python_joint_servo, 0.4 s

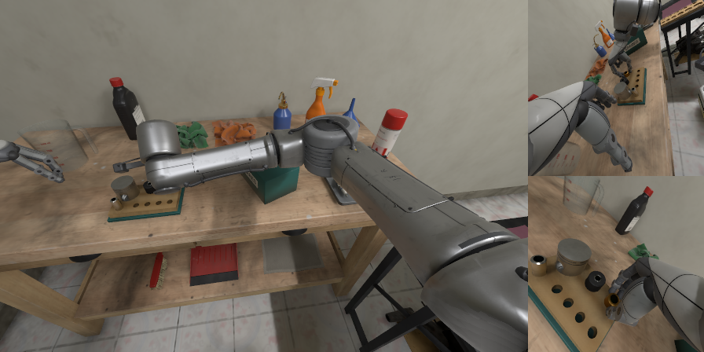R joints 85 14 -79 93 46 -76 84, 626 207 202, 0 3 -100, 95 31 1, 22, tips 15 29 134, 26 69 136, 6 67 135, -12 47 60. L joints 23 93 -9 107 117 -69 -33, 539 474 302, 1 0 -100, -58 82 -1, 104, tips 9 10 133, 25 -112 135, 6 -113 135, -11 -113 131. Torso joints 659. Base. Head -8 42. Camera 138 -8 643, 73 -10 -67, -14 -99 0
right.servo_j([1.481, 0.241, -1.378, 1.620, 0.807, -1.328, 1.467])
right.gripper.move(0.022)
right.move_thumb(0.015, 0.029, 0.134)
right.move_index(0.026, 0.069, 0.136)
right.move_middle(0.006, 0.067, 0.135)
right.move_ring(-0.012, 0.047, 0.060)
left.servo_j([0.410, 1.617, -0.161, 1.861, 2.040, -1.211, -0.576])
left.gripper.move(0.104)
left.move_thumb(0.009, 0.010, 0.133)
left.move_index(0.025, -0.112, 0.135)
left.move_middle(0.006, -0.113, 0.135)
left.move_ring(-0.011, -0.113, 0.131)
torso.move(0.659)
base.move(0.000, 0.000, 0.000)
head.move(-0.138, 0.734)

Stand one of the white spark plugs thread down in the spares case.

right.gripper.move(0.037)
right.move_thumb(0.014, 0.023, 0.134)
right.move_index(0.025, 0.077, 0.136)
right.move_middle(0.006, 0.077, 0.136)
right.move_ring(-0.011, 0.045, 0.068)
